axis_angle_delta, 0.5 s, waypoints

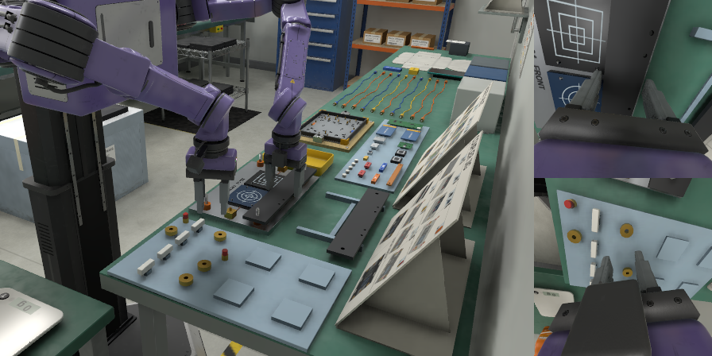R 381 -88 105, 1 0 -100, 92 39 1, 38. L 429 177 44, 0 5 -100, 100 0 0, 66. Base. Camera 846 -834 597, -38 82 -44, 90 44 4

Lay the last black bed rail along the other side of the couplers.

right position: 0.0 0.0 0.0; rotation: -0.66 0.64 -0.39 0.1
left position: 19.9 -1.2 2.4; rotation: -0.99 -0.14 0.00 2.2; gripper: 7.4
base: 0.0 0.0 0.0
